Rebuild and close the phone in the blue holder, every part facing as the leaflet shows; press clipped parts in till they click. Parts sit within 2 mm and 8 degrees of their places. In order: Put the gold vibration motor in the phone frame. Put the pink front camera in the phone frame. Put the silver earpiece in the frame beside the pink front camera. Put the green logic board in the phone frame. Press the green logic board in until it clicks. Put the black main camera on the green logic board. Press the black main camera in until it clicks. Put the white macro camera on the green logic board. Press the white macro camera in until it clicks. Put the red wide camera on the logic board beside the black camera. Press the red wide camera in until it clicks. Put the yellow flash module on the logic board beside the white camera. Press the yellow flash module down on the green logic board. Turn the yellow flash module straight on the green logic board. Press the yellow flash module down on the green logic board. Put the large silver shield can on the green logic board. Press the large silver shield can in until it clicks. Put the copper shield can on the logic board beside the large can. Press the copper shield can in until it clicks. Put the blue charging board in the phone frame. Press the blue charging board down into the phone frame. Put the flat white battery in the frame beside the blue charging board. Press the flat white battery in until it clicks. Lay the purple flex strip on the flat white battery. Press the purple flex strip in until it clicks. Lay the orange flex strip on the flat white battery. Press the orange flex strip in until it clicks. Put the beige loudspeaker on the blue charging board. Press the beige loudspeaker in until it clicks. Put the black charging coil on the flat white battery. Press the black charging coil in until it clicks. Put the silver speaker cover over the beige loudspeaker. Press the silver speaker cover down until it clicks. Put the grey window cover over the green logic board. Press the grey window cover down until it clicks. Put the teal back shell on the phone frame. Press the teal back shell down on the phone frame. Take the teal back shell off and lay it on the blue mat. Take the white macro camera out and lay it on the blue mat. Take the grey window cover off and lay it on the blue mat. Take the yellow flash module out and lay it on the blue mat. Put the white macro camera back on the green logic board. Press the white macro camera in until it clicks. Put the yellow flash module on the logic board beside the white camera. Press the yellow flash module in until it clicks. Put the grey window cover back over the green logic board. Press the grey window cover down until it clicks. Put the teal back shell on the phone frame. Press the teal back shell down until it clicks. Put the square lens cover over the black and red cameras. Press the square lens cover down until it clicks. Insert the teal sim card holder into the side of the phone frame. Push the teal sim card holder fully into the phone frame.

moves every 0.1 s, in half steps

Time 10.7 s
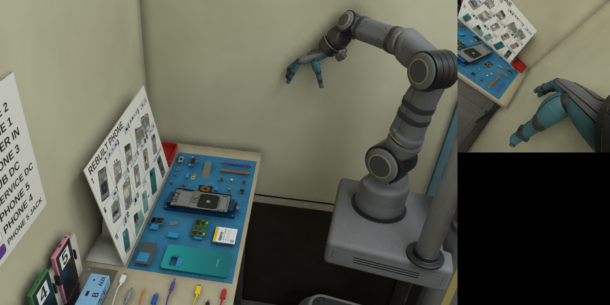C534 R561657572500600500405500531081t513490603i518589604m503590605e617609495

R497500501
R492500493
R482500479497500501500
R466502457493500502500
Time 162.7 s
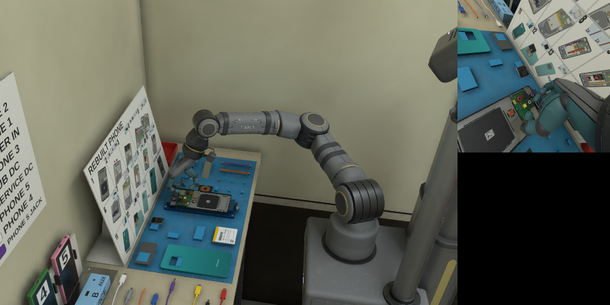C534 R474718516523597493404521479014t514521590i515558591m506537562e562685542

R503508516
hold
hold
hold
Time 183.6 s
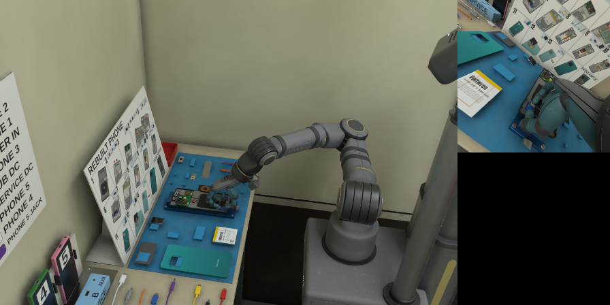C534 R500725505500599485402503518008t515524590i515553591m506537555e595688548

Ri500504500
Rt499495501
Rt499495501i499503501
R500500500t499495501i499503501
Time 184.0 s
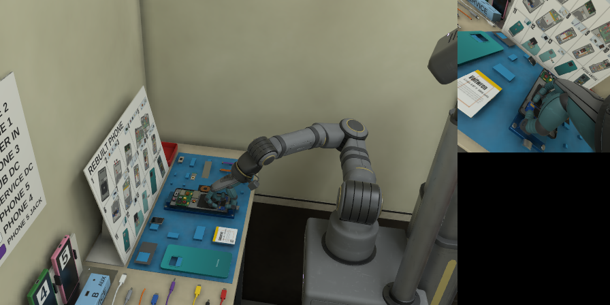C534 R500725505500599484402503518012t515523589i515557592m506537555e595688548

R500496500t499494502i500500501
R501490503i500499500
R503484505t499494502
R501482509t500499500i500501499m500500502
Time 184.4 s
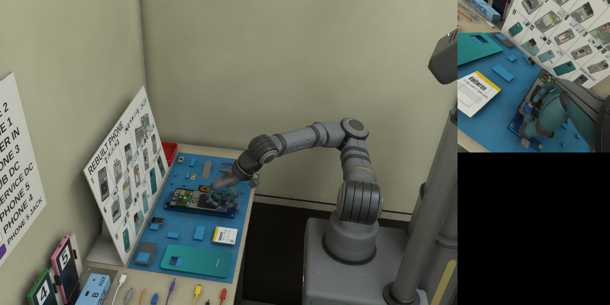C534 R500723506500599484402503519017t514517591i514556592m506537555e595688548

R501484511t500503500m500500504
R501488511i500501500m500500505
Rm500500505
Rt500502499
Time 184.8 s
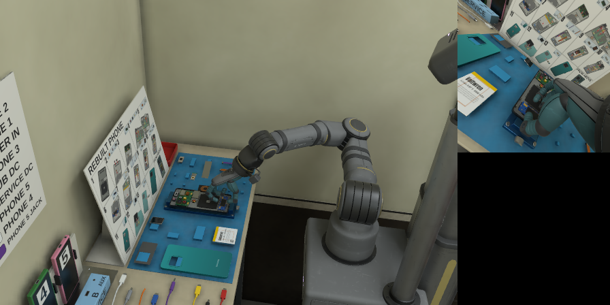C534 R500721507500599484402503518014t514520591i514558592m506536560e596688547

Rm500500503
hold
hold
R504500506501498496500t500504500i500495500
R511500512501496492500
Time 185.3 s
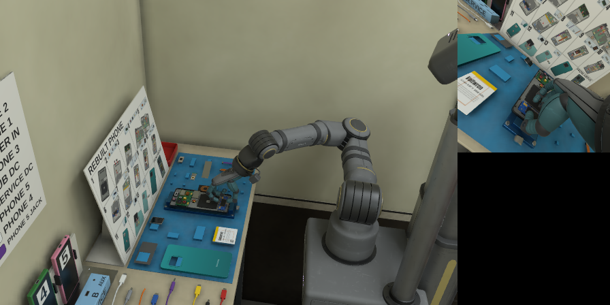C534 R501721508501599485402504518011t514523590i514555592m506536562e596688547

R517502518502496486500t500503500i500498499
R518502521501496484500t501505498i501494497m500500499
R515504518502498486500t500499500i500499500m499500500
R512506514502498488500t500500499i500497499
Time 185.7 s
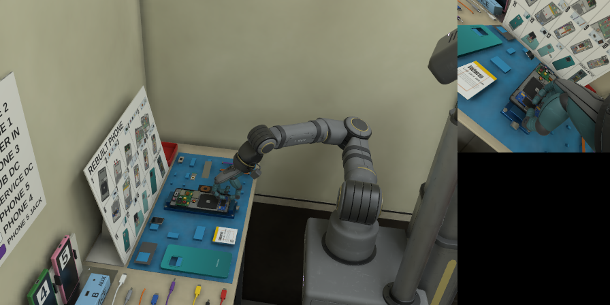C534 R504722511510598486402512516005t514526590i515551591m505536562e597687547

R506508506t501508497i502492497m500500498
R503510503t501500500i500499500m500501500
R500512500t500499502i499503502m500500501
R499514502
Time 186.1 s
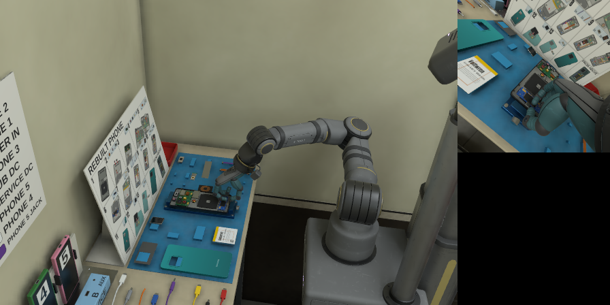C534 R505724512513598486402515515004t515527590i515550591m505537562e597686547

R500512500
R500510500t500499500
R500512500
R500514500i500502501
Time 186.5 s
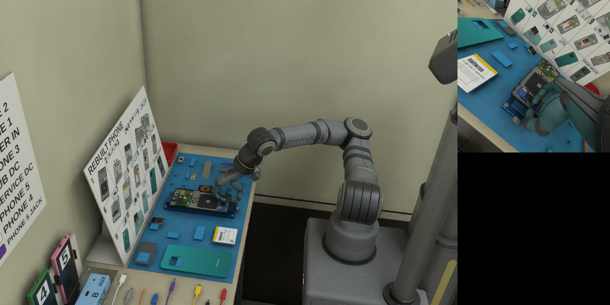C534 R505725512512598487402514516005t515526590i515551590m505536563e597687547

hold
Ri499504502
Ri499504503
hold
R501506498i499505504e497506501
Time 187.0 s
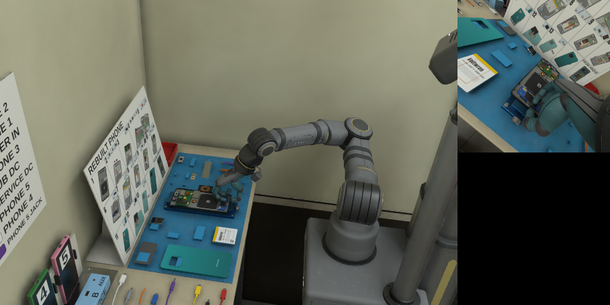C534 R505725512511598487402513516005t515526590i515551590m505536563e597687547

R501502498i498505504e497504501
R498496499i498505504e495506503
R498492499i498505504e496496501
R498486499e496496501
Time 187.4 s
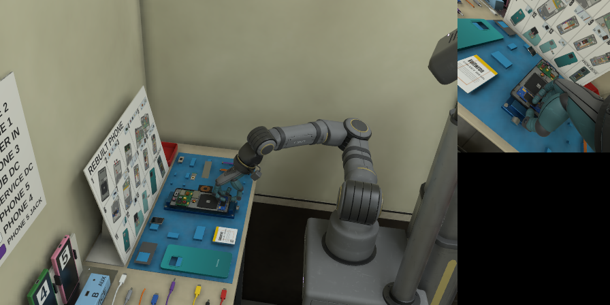C534 R505724512512598487402514516007t515526590i514555593m505536563e597688547

R500480500
Ri500499499
Ri501497497
R498498499
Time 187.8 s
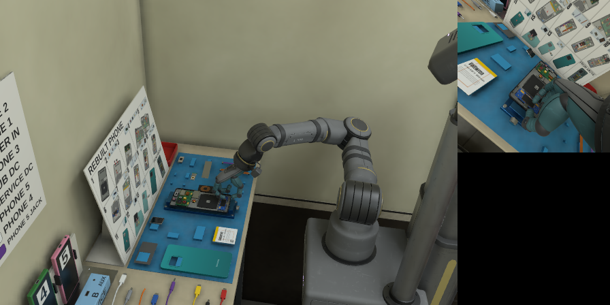C534 R505721512512598487402514515007t515526590i514555593m505536563e596687547

hold
hold
R492494498500506500500t499496500i499503500
R484490492501514503500t499490501i499509500
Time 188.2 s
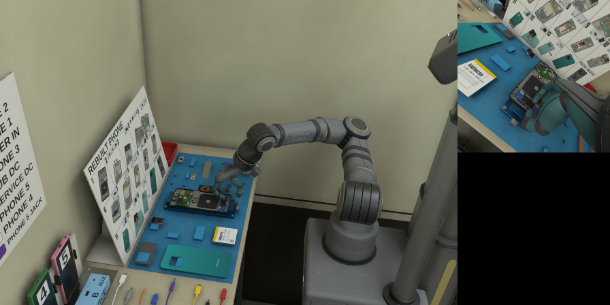C534 R505721512512598486403514517009t514524590i514555592m505536563e596686547

R473488487501526503500t498486501i498514500
R466490481503536503500t499485504i499517504
R464492480504542501500t499483509i499515510
R466494476506544502500t500487509
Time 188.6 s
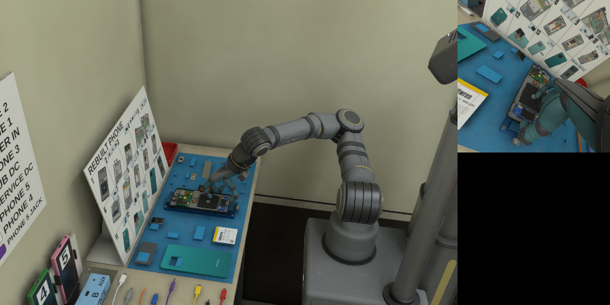C534 R499719508508599486409513538038t513506597i513575599m505536563e589680546

R470496475506544502500i500506505
R473498474506544502500t500497502
R477498474506544502500
R482498473506544502500e443464475
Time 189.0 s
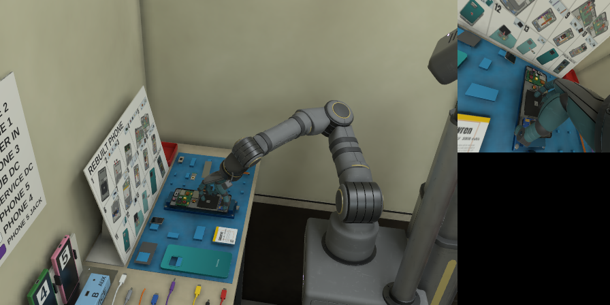C534 R494719504503599488422510562045t513500601i513578601m505536563e579671542

R486496472506544502500
R490498472504544501500
R495500471504544499500
R497500470504544499500
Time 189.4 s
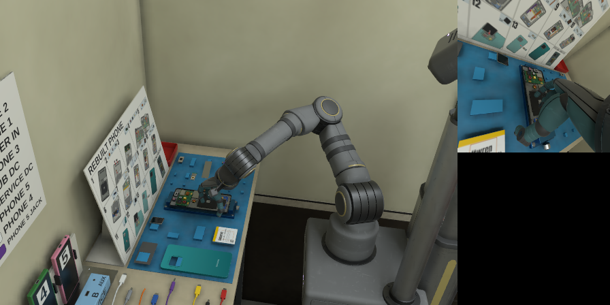C534 R492718499500600490442508581045t513500601i513578601m505536563e569665537

R502500469507544498500
R504502470507544498500
R509502467507544498500
R512502468505544497500
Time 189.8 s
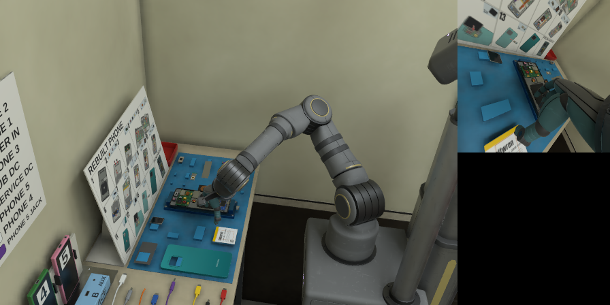C534 R493719493498600495467504594045t513500601i513578601m505536563e560660529

R519502466505544497500e466470449
R521504467505544497500e475462441
R526504466505544497500e479460436
R528506465503544497500e481466441
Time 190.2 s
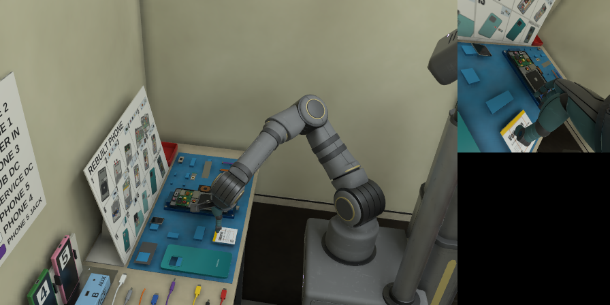C534 R497719488498600498491502600045t513500601i513578601m505536563e555654519

R530508468503540497500e486470447
R526510473503534497500e490474453
R521510482501524496500e495482463
R514508488501514498500e498488474
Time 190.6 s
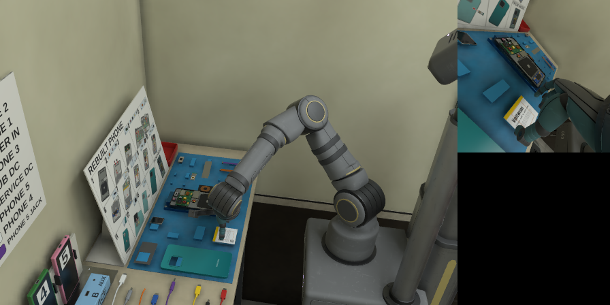C534 R502721482500600500514500599045t513500601i513578601m505536563e552649510

R508506494500508500500e498494487
R503504497500504500500e498498493
hold
R500502500
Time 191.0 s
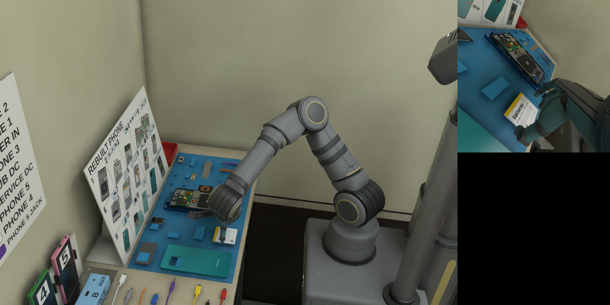C534 R503722482500600500516500599045t513500601i513578601m505536563e552649508

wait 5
Rt500499501i500501501
Rt500497502i501503502m500501509
Rt500493503i503506503m499512529
Rt501492502i504509502m498531540
Rt501493501i504505502m499549533
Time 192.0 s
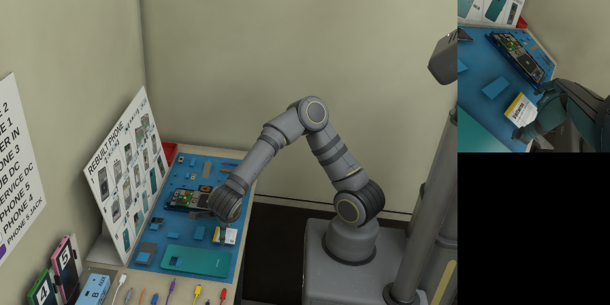C534 R503722482500600500516500599059t513494604i515586604m504545590e552649508

Rt500495500i503503500m500539516
Ri501501500m500527503
Rm500512499
hold
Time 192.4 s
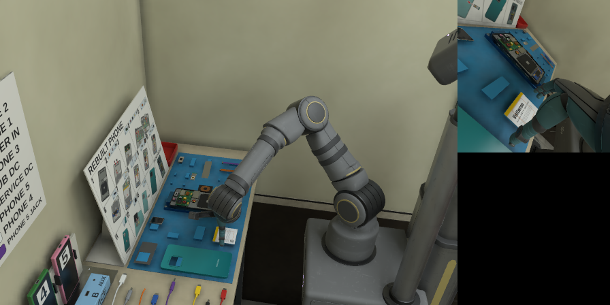C534 R503722482500600500516500599081t513489603i518589604m503587606e552649508

hold
R500506500t499510501i500495501m500495499
R500514500i500489501m500489499
R500518500i500494501m500490500
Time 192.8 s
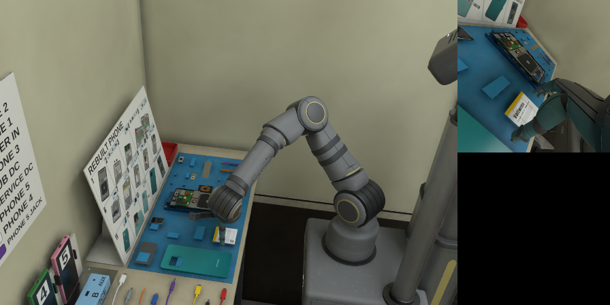C534 R503723481500600500516500599076t513496604i517584605m504584605e552649508

R499516502t500504500i500495500
R499512502502500501500t500505500m500499500
R499508502t500501500m500499500
hold
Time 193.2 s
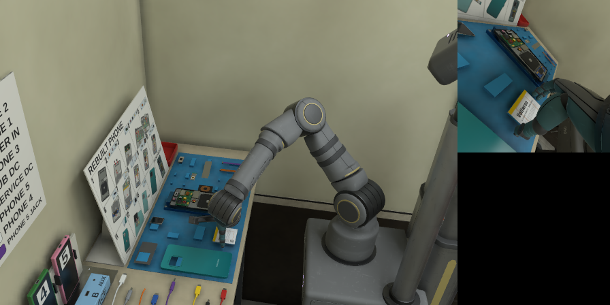C534 R503726482500600501516499599065t513502604i517579605m504579605e550650508

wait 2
R500500500t500504500i500498500m500497500
Rt500506500i500495500m500495500
Rt500506500m500495500
R499500502t500506500i500495500m500495500
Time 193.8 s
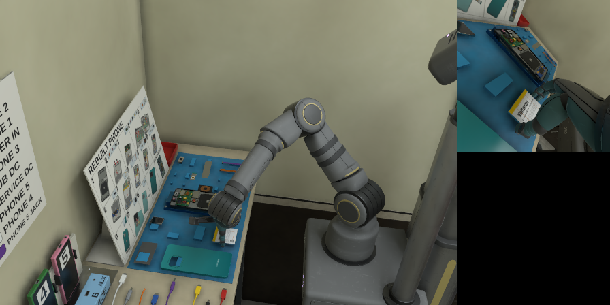C534 R503726481500600501516499599058t513505604i517575605m504574605e550650508

Rt500501500i500495500m500495500
Rt500502500i500499500m500499500
Rt500507500i500498500m500499500
Rt500511500i500497500m500499500
Ri500496500
R500496500i500495500m500496500
R499490502i500494500
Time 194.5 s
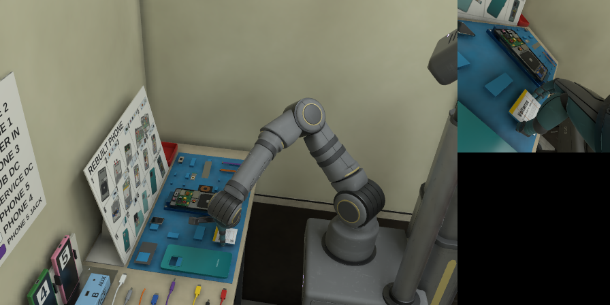C534 R503726482500600501516499599055t513507604i517573605m504574605e550650508

R497476510t501509500
R491464522
R479458552
R468460580
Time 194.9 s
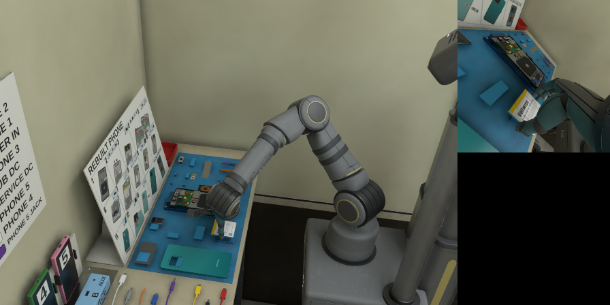C534 R501721485500600501516499599054t513507604i517573605m504573606e553648509

R460470603498500499500
R458480608e520508536
R460494603
R467504588
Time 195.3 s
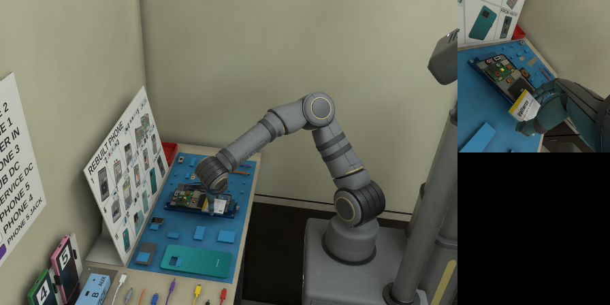C534 R494717503500600499516501599054t513507605i517573605m504573606e558649515

R478510562
R486512537
R492508518
R495506509
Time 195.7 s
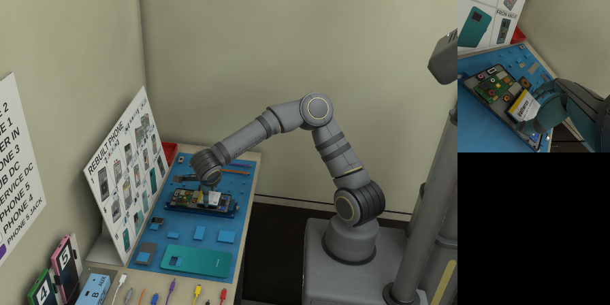C534 R491719512500600500516500599054t513507605i517573605m504573606e557651517

R498502506
hold
hold
R500500500
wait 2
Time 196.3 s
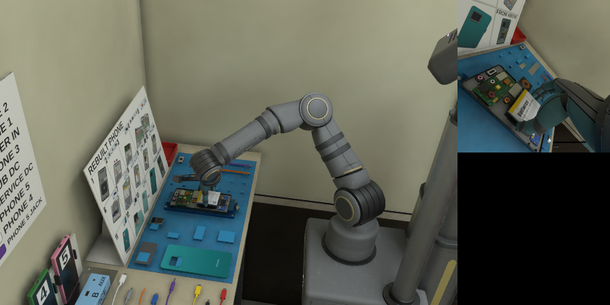C534 R490719513500600500516500599054t513507605i517573605m504573606e557651518

hold
R498504499501500498500
R498508499500498494500
R498510499
Rt499507500i500496500m500497500
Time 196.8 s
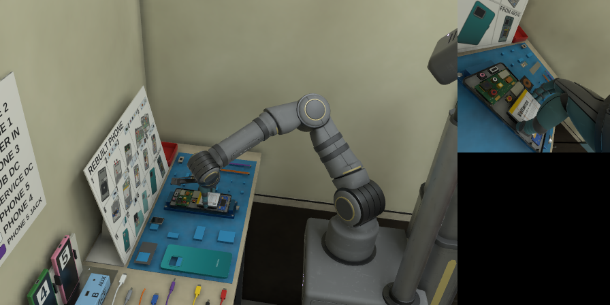C534 R490721512503600500516500599054t513507605i517573605m504573606e556652518

R500502500t500502500i500499500m500499500
R500498500t500499500i500501500m500501500
R500496500t500499500i500502500
R500492500t500498500i500502500m500502500
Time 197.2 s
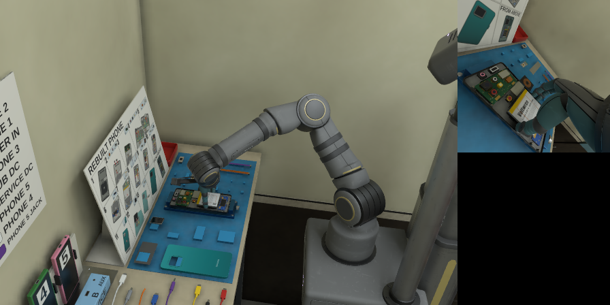C534 R490720512503600500515500599057t513505605i517575605m504575606e556652518

R500488500t500497500i500502500m500503500
R500486500t500497500m500502500
R499484502
R499486502
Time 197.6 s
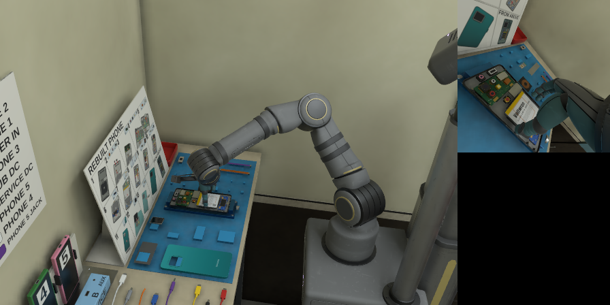C534 R490718512503600500515500599062t513503605i518576605m504577606e556651517

R499490502
hold
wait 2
Rt500499500i500501500m500499500
Rt500497500i499504500m500489497
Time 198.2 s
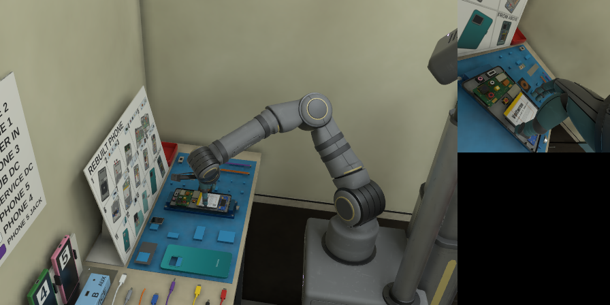C534 R490717512503600500516500599062t513502605i518577605m504576606e557651517

Rt500492500i497508500m500471485
Rt500489499i496511499m501465469
Rt500490498i496508498m502472461
Rt500494499
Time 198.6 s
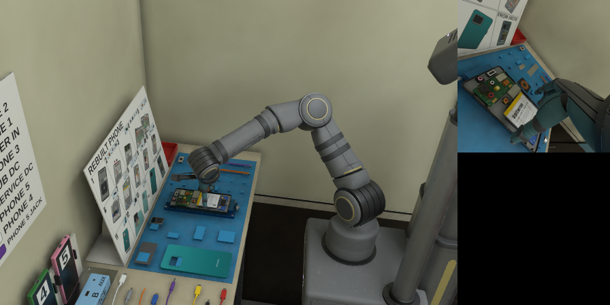C534 R490717512503600500516500599060t513491604i513588604m505538571e557651517

hold
Ri500501500
hold
hold
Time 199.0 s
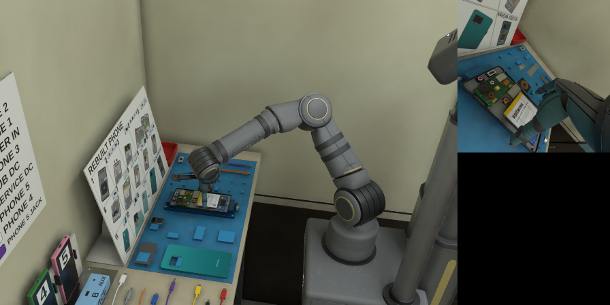C534 R490717512503600500515500599061t513489603i513589604m505536563e557651517

R500500500499500502500t500508501i500491501
R501500498t500511498i500488497
R501500498496500505500t500514492i500489494
R499498496494500506500t500513487i500489487
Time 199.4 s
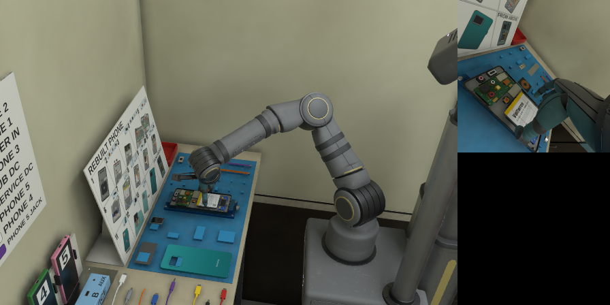C534 R490717512501600499515501599041t513503600i513576600m505536563e557650517

R499498496493500508500t500511488i500490489
R500500494492500510500t500511493i500490493
R502502494492500510500t501510497i501490498
R501502492490500511500t501511499i501489500
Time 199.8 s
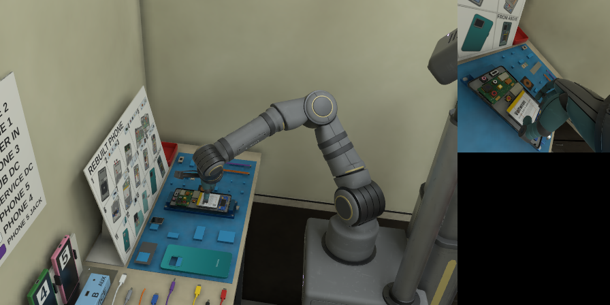C534 R490717511495600494515507599022t513515591i514563592m505536563e560649518

R501504492492500510500t501510500i501488500
R500504494492500510500i501495500
R501504496493500508500i501496500
R501506496493500508500t500502500i500499500
